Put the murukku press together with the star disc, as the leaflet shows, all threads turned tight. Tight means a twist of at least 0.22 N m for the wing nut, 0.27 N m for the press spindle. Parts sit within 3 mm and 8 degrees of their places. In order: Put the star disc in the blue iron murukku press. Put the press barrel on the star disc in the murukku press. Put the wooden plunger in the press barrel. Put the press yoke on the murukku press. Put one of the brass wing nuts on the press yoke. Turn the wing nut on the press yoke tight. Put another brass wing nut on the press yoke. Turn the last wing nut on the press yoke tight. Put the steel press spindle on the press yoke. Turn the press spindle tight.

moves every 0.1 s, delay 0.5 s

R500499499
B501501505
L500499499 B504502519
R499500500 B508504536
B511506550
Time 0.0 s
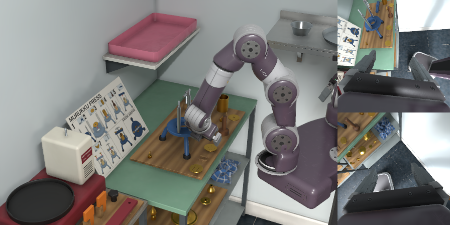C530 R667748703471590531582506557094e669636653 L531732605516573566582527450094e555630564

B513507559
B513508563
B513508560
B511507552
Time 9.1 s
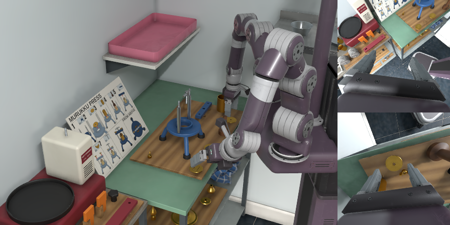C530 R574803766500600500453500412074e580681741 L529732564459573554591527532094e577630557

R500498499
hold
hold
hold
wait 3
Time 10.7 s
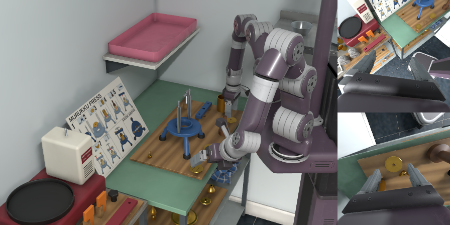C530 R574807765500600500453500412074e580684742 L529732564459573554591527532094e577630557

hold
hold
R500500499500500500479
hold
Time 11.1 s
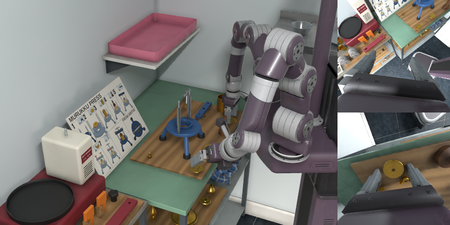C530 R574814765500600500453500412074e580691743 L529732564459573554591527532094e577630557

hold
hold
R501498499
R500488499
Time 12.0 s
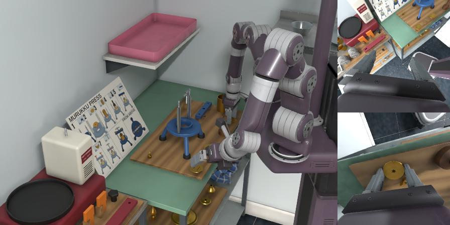C530 R574813765500600500453500412057e580689743 L529732564459573554591527532094e577630557

R480462470499510500500
R479465467499511500500
R478467466499512500500
R477468465499513500500
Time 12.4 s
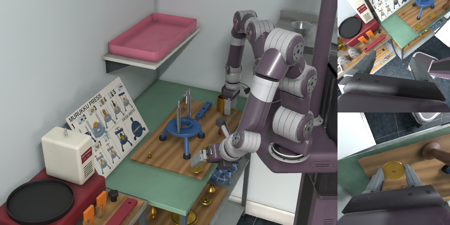C530 R571795760500600501448500415057e578672737 L530732564459573554591527532094e577630557

R476471463499513501500
R475474462499513501500
R474478461499514501500
R472482459498515501500
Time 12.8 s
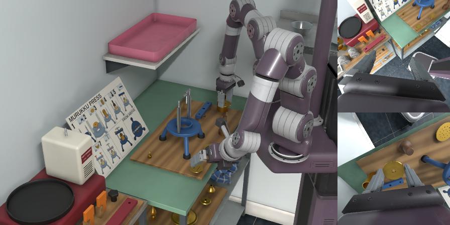C530 R562780747500600501434501425057e572657724 L529732564459573554591527532094e577630557

R470486459498515501500
R468490461499514501500
R462494468499512501500
R456497476499509501500
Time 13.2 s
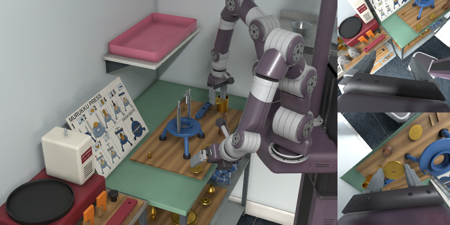C530 R551769731500600501420501439057e567646710 L529732564459573554591527532094e577630557

R453501488499506501500
R455503497
R463503501
R474502502
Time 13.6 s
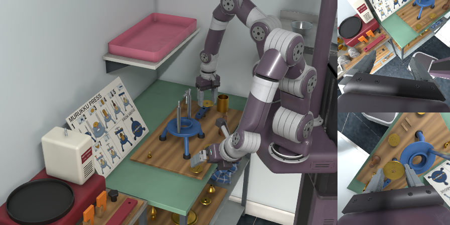C530 R537764715501600501410501457057e559643698 L529732564459573554591527532094e577630557

R487500501
hold
hold
hold
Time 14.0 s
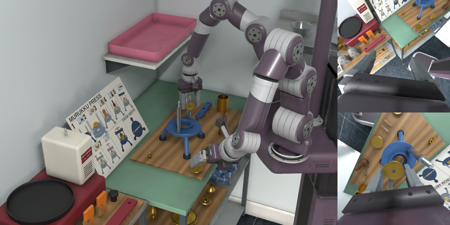C530 R518765713501600500408501462057e549648696 L529732564459573554591527532094e577630557

hold
hold
R501499501
R502499501
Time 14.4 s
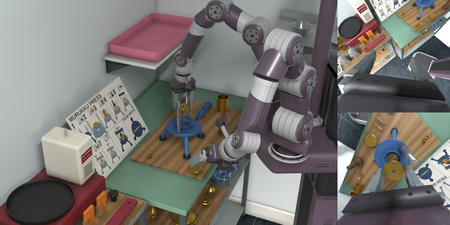C530 R515766713500600500408500462057e548649696 L529732564459573554591527532094e577630557

hold
hold
hold
hold
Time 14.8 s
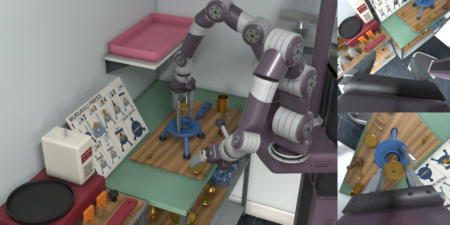C530 R515766713500600500408500462057e548649696 L529732564459573554591527532094e577630557

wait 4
R503509500
R505519500500500499500
R504525500
R502527500
R501526500
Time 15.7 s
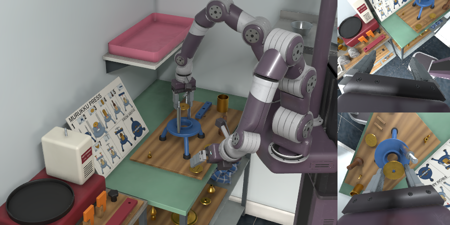C530 R515766713500600500408500462057e548649696 L529732564459573554591527532094e577630557

R501522500
R501516500
R502511500
R501507500
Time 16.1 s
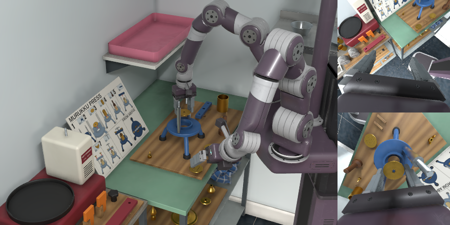C530 R516778713501600500408501462057e543656699 L529732564459573554591527532094e577630557

R501506500
hold
hold
R501499499
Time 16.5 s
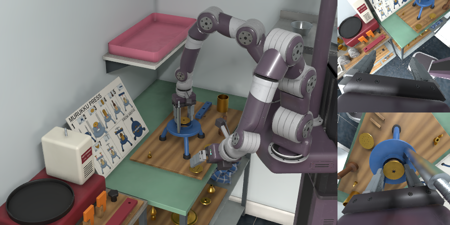C530 R516784713501600500408501462057e540662701 L529732564459573554591527532094e577630557

hold
hold
hold
R501499500500500500510
